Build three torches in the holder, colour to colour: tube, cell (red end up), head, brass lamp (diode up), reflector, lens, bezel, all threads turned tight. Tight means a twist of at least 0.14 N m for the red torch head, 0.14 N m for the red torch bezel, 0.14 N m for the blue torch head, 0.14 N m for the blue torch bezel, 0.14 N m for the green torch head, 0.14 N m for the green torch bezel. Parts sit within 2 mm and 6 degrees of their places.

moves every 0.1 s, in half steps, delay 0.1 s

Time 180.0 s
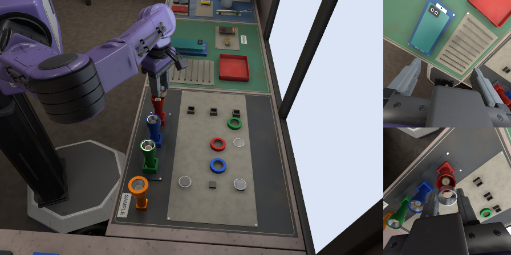C549 R482644414501600500554500584035e457574335 L501626507500600500535500406094e420549514

hold
hold
hold
R500508500
R500518500
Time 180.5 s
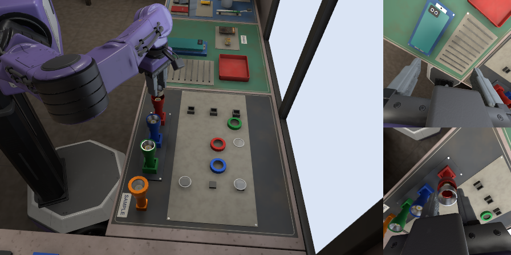C549 R480644415500600501554499584035e457575335 L501625507500600500535500406094e420549514

R500528500
R498530499
R500526500
R500520500
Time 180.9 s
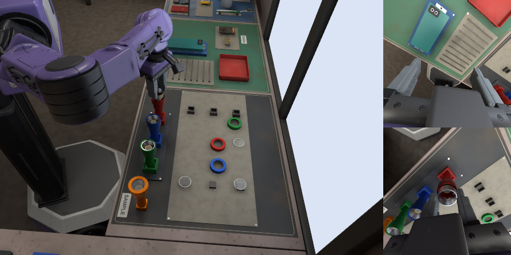C549 R480648415500600501554500584035e458575336 L501626507500600500535500406094e420549514

hold
hold
R500502500
hold
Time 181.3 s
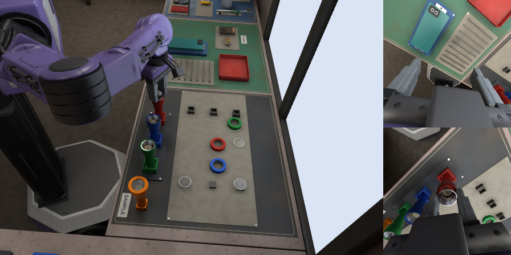C549 R480651415500600501554499584035e459576336 L501626507500600500535500406094e420549514

hold
hold
R499500502500500500517
hold
hold
